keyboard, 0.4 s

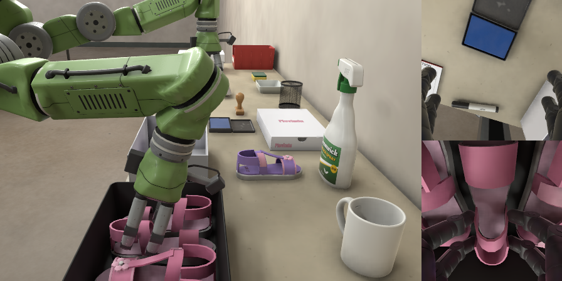R -103 341 447, -32 95 1, 2 1 -100, 35, tips 18 -26 145, 18 25 145, -18 24 145, -18 -24 146. L -10 233 1039, 0 100 0, 36 0 -93, 126, tips 18 74 147, 18 -74 147, -18 -74 147, -18 74 147. Camera 384, 0 38 93, 100 -1 0

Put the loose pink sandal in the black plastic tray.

R> d2 r4 z2 thumb 0 -5 1 index 0 8 2 middle 0 9 2 ring 0 -8 1
